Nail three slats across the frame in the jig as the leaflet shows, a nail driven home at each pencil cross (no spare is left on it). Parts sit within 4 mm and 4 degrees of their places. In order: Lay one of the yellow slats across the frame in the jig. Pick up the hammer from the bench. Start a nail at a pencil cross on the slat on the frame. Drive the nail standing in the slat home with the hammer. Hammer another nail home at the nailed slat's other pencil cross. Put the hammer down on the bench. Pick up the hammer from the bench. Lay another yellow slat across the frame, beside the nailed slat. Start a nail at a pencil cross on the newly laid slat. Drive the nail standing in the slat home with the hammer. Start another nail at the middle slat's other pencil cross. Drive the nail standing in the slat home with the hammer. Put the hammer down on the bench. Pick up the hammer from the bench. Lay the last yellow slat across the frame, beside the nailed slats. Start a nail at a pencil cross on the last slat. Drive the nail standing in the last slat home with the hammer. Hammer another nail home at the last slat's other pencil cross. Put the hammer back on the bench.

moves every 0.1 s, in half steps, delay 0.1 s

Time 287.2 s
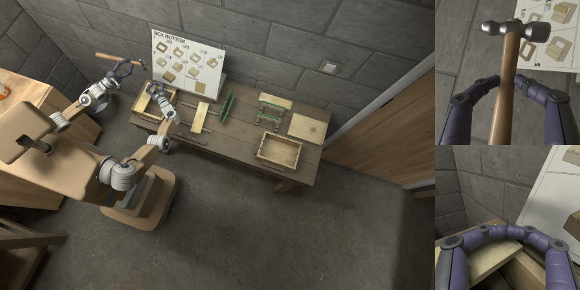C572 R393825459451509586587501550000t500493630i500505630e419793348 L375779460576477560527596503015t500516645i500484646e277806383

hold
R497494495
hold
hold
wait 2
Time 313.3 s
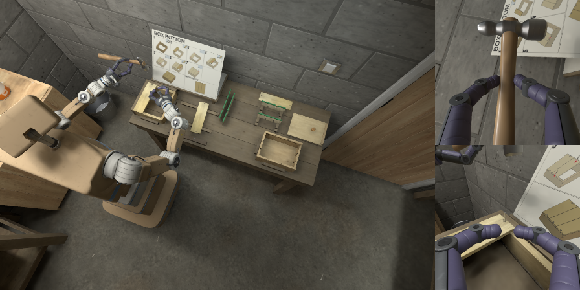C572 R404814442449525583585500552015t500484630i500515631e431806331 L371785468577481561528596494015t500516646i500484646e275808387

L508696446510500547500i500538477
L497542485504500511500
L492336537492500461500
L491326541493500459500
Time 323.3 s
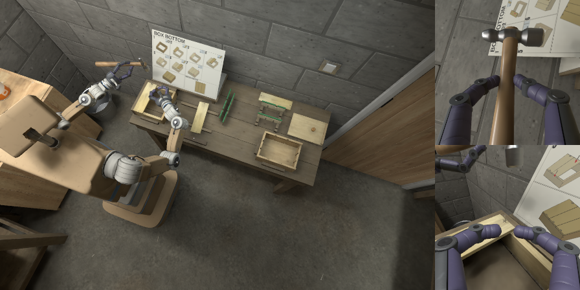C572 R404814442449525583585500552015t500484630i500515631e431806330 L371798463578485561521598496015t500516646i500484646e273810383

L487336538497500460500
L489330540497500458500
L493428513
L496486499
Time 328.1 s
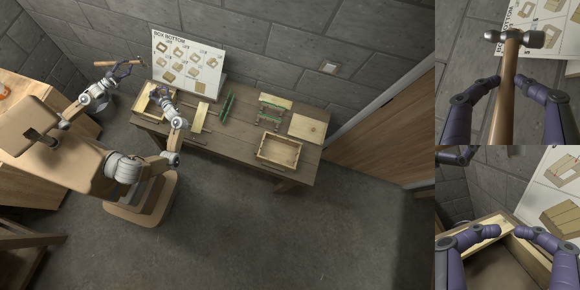C572 R404814442449525583585500552015t500484630i500515631e431806330 L370788465576478561530595497015t500516646i500484646e275810383

hold
L499494496500500500500
L500514490500500508500
L510622465500500535500
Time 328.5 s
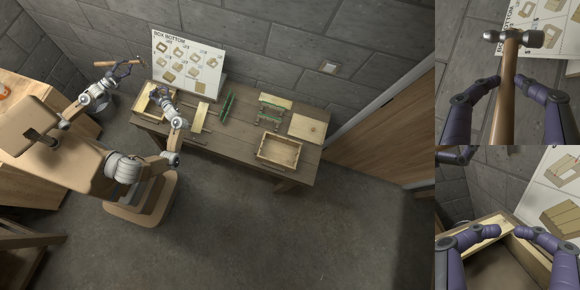C572 R404814442449525583585500552015t500484630i500515631e431806330 L370787465576478561530595497015t500516646i500484646e275810383

L516696448501500549500
L501536488500500508500
L485334538497502458500e506482538
L483332537499502461500
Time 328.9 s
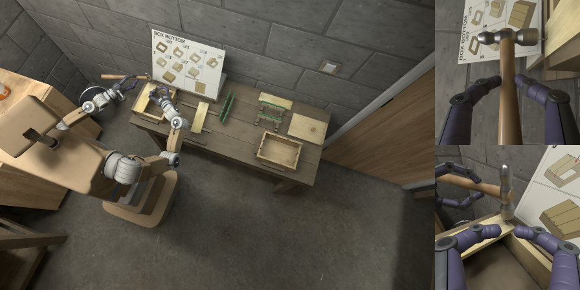C572 R404814442449525583585500552015t500484630i500515631e431807330 L371809459578492562512599497015t500517646i500485646e273812379

L492444508501500488500
L509616469502500529500
L516696448501500548500
L501540486500500508500
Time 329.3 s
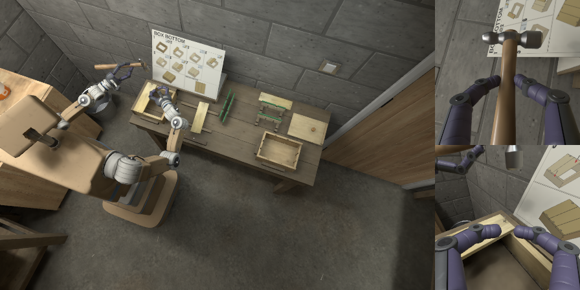C572 R404814442449525583585500552015t500484630i500515631e431807330 L371806460579492561513599497015t500517646i500485646e272812380

L485332538499500459500
L485332540499500461500t500470484i500536478
L494446509501500488500
L510616467502500529500
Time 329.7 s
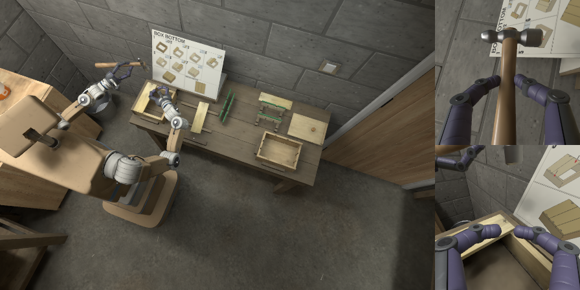C572 R404814442449525583585500552015t500484630i500515631e431806330 L370788464577481561527596496015t500517646i500485646e274810384

L516694448501500548500
L501540486500500508500e497502497
L485336538499500459500i500539476
L482328541499500459500
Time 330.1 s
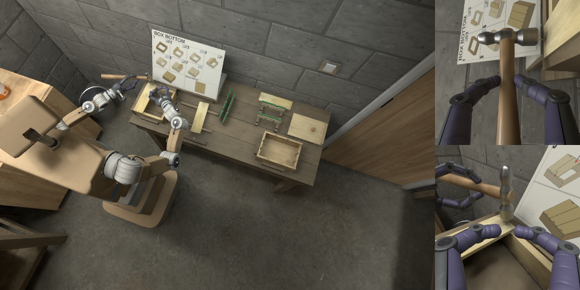C572 R403814442449525583585500552015t500484630i500515631e431807330 L371809459579493561511599497015t500516646i500484646e273812380

L494452507500500490500t500473486i500540475
L510614467502500529500
L516696448501500549500
L501538488500500508500
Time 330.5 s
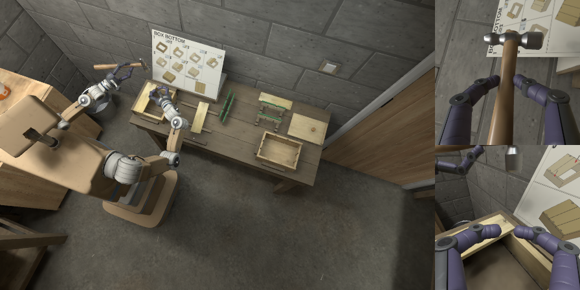C572 R404814442449525583585500552015t500484630i500515631e431806330 L371799462578488561518598497015t500516645i500484646e273811382

L485336538499500459500
L483326539499500459500t500471484i500537477
L495452505501500488500
L509614469502500527500e489508485
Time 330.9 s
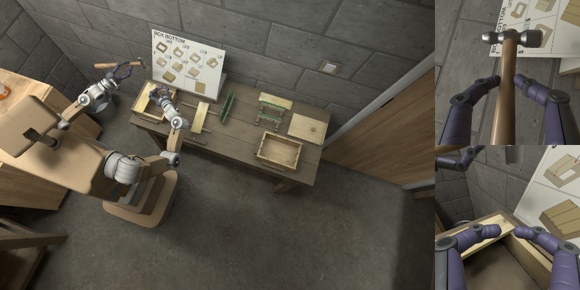C572 R404814442449525583585500552015t500484630i500515631e431806331 L370789464577481561527596496015t500516646i500485646e274810383

L516696448501500549500
L499544485500500510500
L485336538499500459500
L485330540501500459500
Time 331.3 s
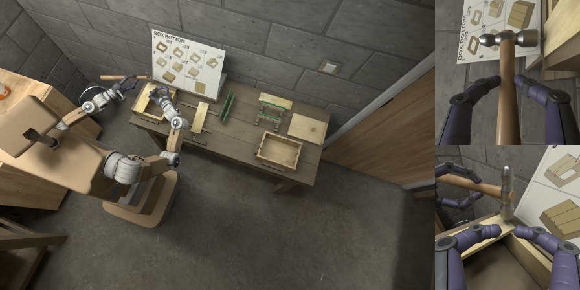C572 R403814442449525583585500552015t500484630i500515631e431807330 L371809459579493561511599496015t500516645i500484646e272812380

L494448507501502488500t500473487i500540475
L509614469500500529500
L516696450501500549500
L501542486502500511500
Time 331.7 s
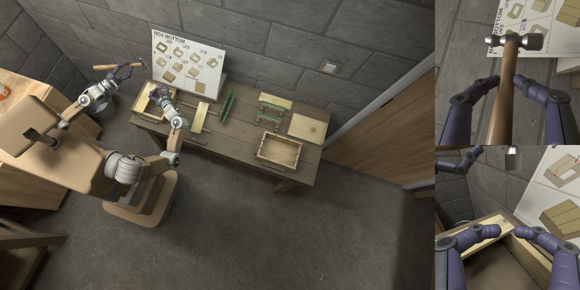C572 R404814442449525583585500552015t500484630i500515631e431806330 L371799462578488561519598496015t500516645i500484646e273811382

L486336536501500459500e508482535
L485328538499500459500t500470484i500537477
L491432512
L496488499501500496500
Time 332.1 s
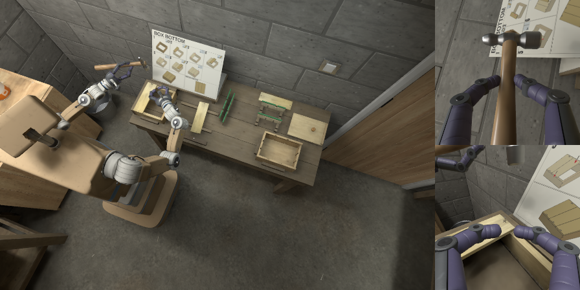C572 R404814442449525583585500552015t500484630i500515631e431806330 L370789464577481561527596496015t500517646i500485646e274809384

hold
L498494498
L498494498500500498500
L499496496501500496500
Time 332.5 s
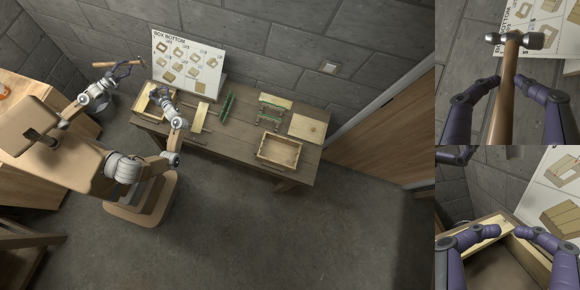C572 R404814442449525583585500552015t500484630i500515631e431806330 L369788464577480561528596496015t500516646i500484646e274810384

L497498487508498494500
L495502478514498491500
L494500482512500492500
L499518487506500501500
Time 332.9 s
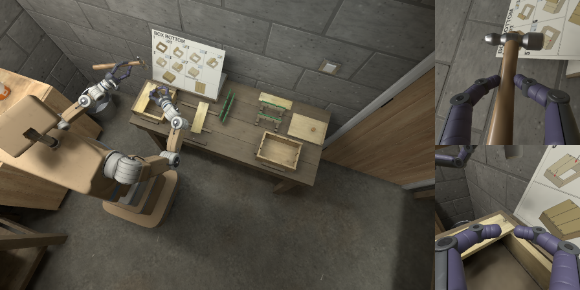C572 R404814442449525583585500552015t500484630i500515631e431806330 L369788462575475561531595502015t500516646i500484646e274811382

L515624471497500530500
L523696452495500550500
L503532488500500508500
L482334535503500460500t500473486i500540475
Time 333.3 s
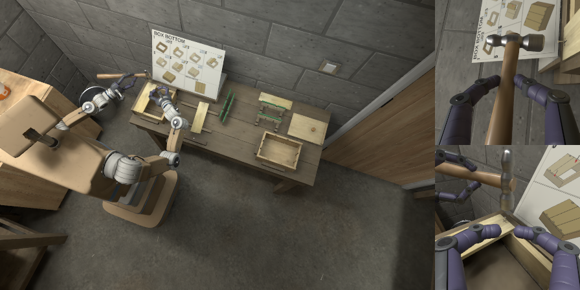C572 R404814442449525583585500552015t500484630i500515631e431806330 L372813456579489560512599502015t500515645i500483647e273813377

L479328536503500460500
L492446508501500486500
L513616472498500528500
L521694452495500548500
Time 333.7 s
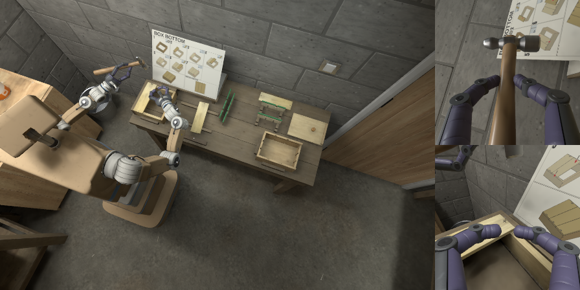C572 R404814442449525583585500552015t500484630i500515631e431806330 L369790461575474560530595503015t500516645i500484646e274811380

L501542486500500510500
L480334534505500460500e505486534
L479328536505500460500i500537477
L492450506501500486500
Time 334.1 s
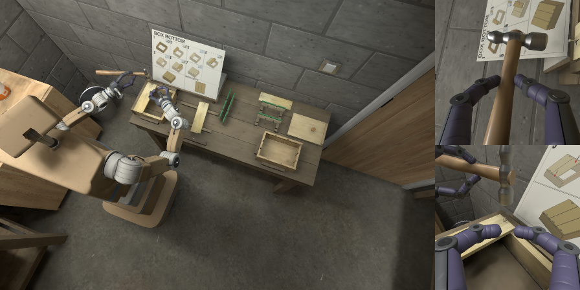C572 R404814442449524583585500552015t500484630i500515631e431806330 L370797460577479560525597503015t500516646i500484646e273812379

L513616472498500528500
L523694452495500548500
L503538486500500508500
L480336534505500460500
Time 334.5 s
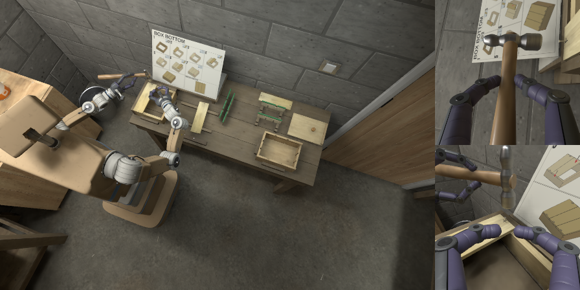C572 R403814442449525583585500552015t500484630i500515631e431806330 L372813456579490561512599501015t500516646i500484646e273813377

L479326538505500460500
L492454506501500488500
L511616470498500528500
L521694452495500548500
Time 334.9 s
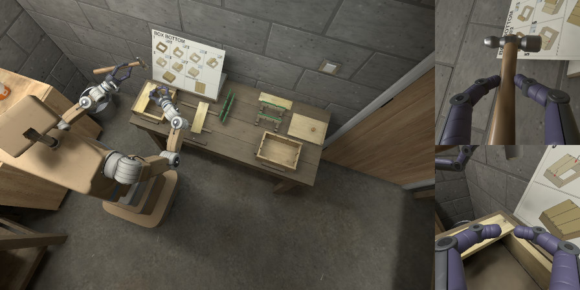C572 R404814442449525583585500552015t500484630i500515631e431806330 L369791461575474560530595503015t500516646i500484646e274811380

L503536488500500508500
L482338533505500460500e505486534
L479330536505500460500e506484538
L492450508501502488500e504494511
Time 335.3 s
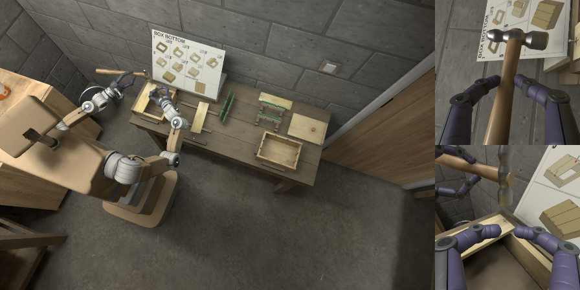C572 R404814442449524583585500552015t500484630i500515631e431806330 L370797460577479561524597503015t500516646i500484647e273812379

L511616472496500528500e496508481
L521694452495500548500
L504544484500500510500
L482338535505500460500
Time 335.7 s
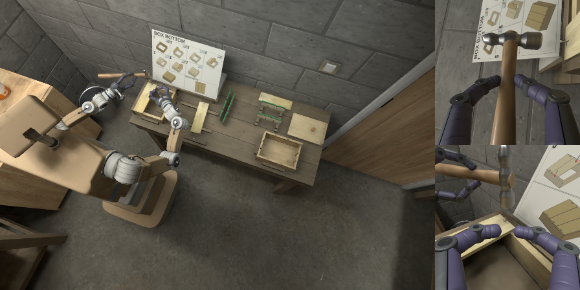C572 R404814442449525583585500552015t500484630i500515631e431806330 L372813456579490561512599501015t500516646i500484646e273813377

L479332536505500460500
L489426512
hold
L498494498501500496500
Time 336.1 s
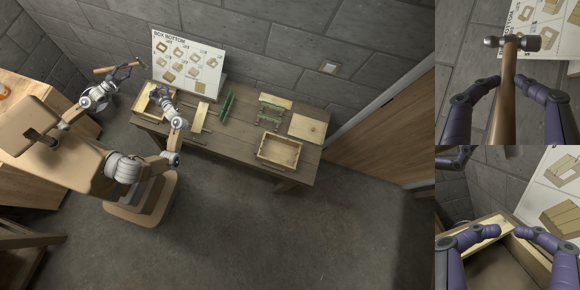C572 R404814442449525583585500552015t500484630i500515631e431806330 L369789461575474560531595503015t500516646i500484646e274811381

hold
hold
L500494502498500500500
L501494504494502499500
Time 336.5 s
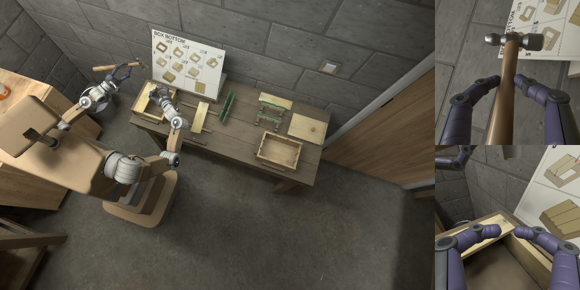C572 R404814442449525583585500552015t500484630i500515631e431806330 L369789461575473560532595504015t500516646i500484646e274811381

L501494504
L501516496499500504500
L513624470497500530500
L519698451497500551500
